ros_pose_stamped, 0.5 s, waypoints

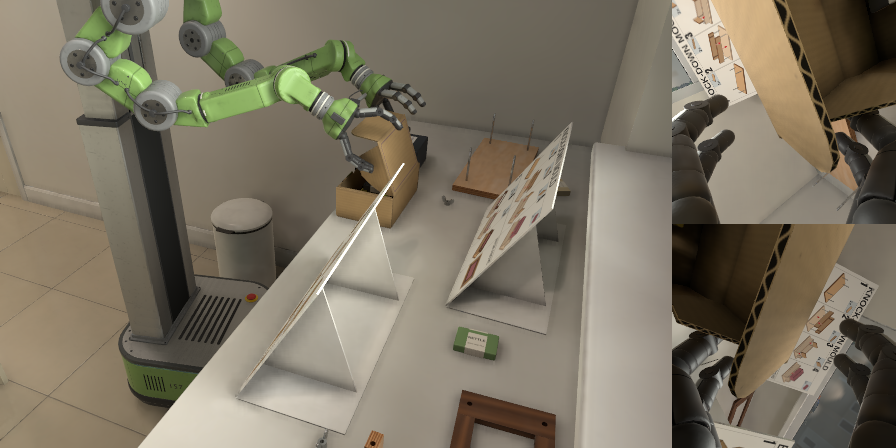R 609 -166 205, 86 -7 -50, 50 31 81, 99, tips 18 -57 146, 18 58 147, -18 57 146, -18 -57 146. L 657 15 204, 79 -36 -50, -29 51 -81, 99, tips 18 57 146, 18 -58 146, -18 -57 146, -18 57 146. Base. Camera 707 -1332 723, -15 84 -53, 98 17 0
right_pose: {position: {x: 0.6090, y: -0.1659, z: 0.2050}, orientation: {x: 0.523, y: 0.692, z: 0.269, w: 0.420}}
right_gripper: {position: 0.0986}
right_thumb: {thumb_x: 0.0183, thumb_y: -0.0568, thumb_z: 0.1462}
right_index: {index_x: 0.0184, index_y: 0.0578, index_z: 0.1466}
right_middle: {middle_x: -0.0184, middle_y: 0.0572, middle_z: 0.1462}
right_ring: {ring_x: -0.0184, ring_y: -0.0572, ring_z: 0.1462}
left_pose: {position: {x: 0.6571, y: 0.0150, z: 0.2035}, orientation: {x: -0.334, y: 0.800, z: -0.364, w: 0.339}}
left_gripper: {position: 0.0987}
left_thumb: {thumb_x: 0.0182, thumb_y: 0.0569, thumb_z: 0.1462}
left_index: {index_x: 0.0184, index_y: -0.0578, index_z: 0.1465}
left_middle: {middle_x: -0.0184, middle_y: -0.0569, middle_z: 0.1463}
left_ring: {ring_x: -0.0184, ring_y: 0.0570, ring_z: 0.1464}
base: {forward: 0.0000, left: 0.0000, turn_left: 0.000}

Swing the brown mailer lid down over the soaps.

right_pose: {position: {x: 0.5966, y: -0.1613, z: 0.1674}, orientation: {x: 0.523, y: 0.690, z: 0.271, w: 0.420}}
right_gripper: {position: 0.0982}
right_thumb: {thumb_x: 0.0189, thumb_y: -0.0559, thumb_z: 0.1464}
right_ring: {ring_x: -0.0184, ring_y: -0.0573, ring_z: 0.1465}
left_pose: {position: {x: 0.6426, y: 0.0163, z: 0.1652}, orientation: {x: -0.335, y: 0.799, z: -0.366, w: 0.339}}
left_gripper: {position: 0.0977}
left_thumb: {thumb_x: 0.0185, thumb_y: 0.0560, thumb_z: 0.1464}
left_index: {index_x: 0.0184, index_y: -0.0570, index_z: 0.1466}
left_middle: {middle_x: -0.0184, middle_y: -0.0572, middle_z: 0.1463}
left_ring: {ring_x: -0.0184, ring_y: 0.0573, ring_z: 0.1463}
base: {forward: -0.0002, left: 0.0001, turn_left: 0.000}
